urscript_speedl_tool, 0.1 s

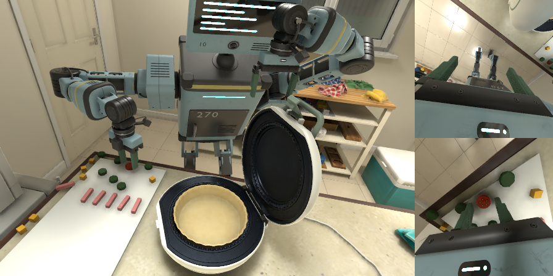R -240 537 635, 1 100 -1, 85 -1 -53, 48. L 220 261 679, 0 100 0, -99 0 -15, 110. Base. Camera 571, 4 55 84, 100 -7 0

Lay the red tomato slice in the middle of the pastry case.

speedl(in_tool([-0.001, -0.001, 0.028, 0.00, 0.00, 0.00]), a=5) # right
rq_move(144) # right
speedl(in_tool([0.000, 0.000, 0.000, 0.00, 0.00, 0.00]), a=5) # left
rq_move(0) # left
set_base([0.000, 0.000, 0.00])
